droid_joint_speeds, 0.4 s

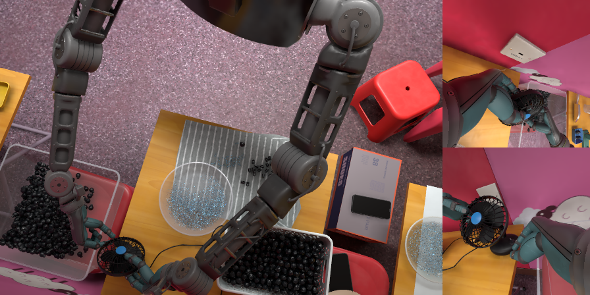R joints 44 20 -54 44 112 -33 -16, 668 -91 44, -10 76 -65, 99 13 0, 0, tips 15 38 124, 16 56 125, 6 44 74, -10 40 66. L joints 50 11 -43 47 75 -54 65, 691 12 135, -11 -94 -33, -68 -17 72, 38, tips 15 -20 124, 21 -73 126, 4 -73 125, -13 -72 122. Torso joints 190. Base. Camera 529 195 1150, -22 -10 -97, -44 90 1

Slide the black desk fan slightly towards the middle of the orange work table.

[0.00, 0.00, 0.00, 0.00, 0.00, 0.00, 0.00, 1.00, 0.000, 0.000, 0.000, 0.000, 0.000, 0.000, 0.000, 0.000, 0.000, 0.000, 0.000, 0.000, -0.03, 0.12, -0.11, 0.21, 0.02, 0.03, 0.17, 0.77, 0.003, -0.023, -0.011, -0.001, 0.017, -0.006, 0.002, 0.010, -0.002, 0.001, 0.004, -0.003, 0.001, 0.000, 0.000, 0.000]
